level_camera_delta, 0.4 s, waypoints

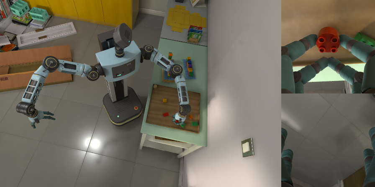R -619 1130 381, 0 100 0, 88 0 47, 112, tips 19 -66 131, 19 66 131, -19 66 131, -19 -66 131. L 381 1321 456, -3 99 -12, 96 0 -29, 25, tips 19 21 130, 19 -21 131, -19 -5 126, -19 5 126. Base. Camera 1358, 5 88 48, 100 -5 0

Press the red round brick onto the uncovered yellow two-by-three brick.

R500500500500500500500 L530476581500500500486t500484495i500525490m500510495r500490495 B500500500
